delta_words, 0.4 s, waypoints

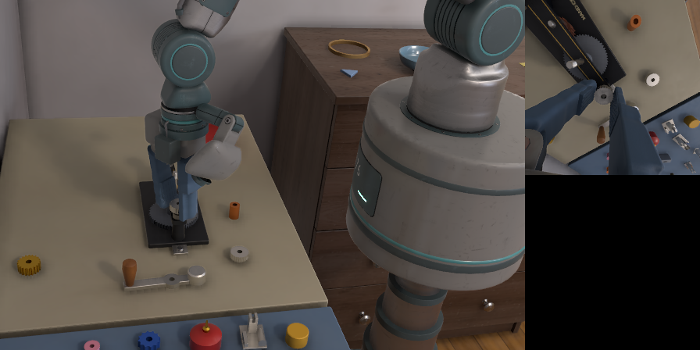R -61 582 829, 5 100 -4, 79 -6 -61, 27. Base. Camera 652, 5 52 85, 100 -10 0

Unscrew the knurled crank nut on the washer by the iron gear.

R right 3 up 1 away 11 ccw 52 tipright 1 close 8 B500500500
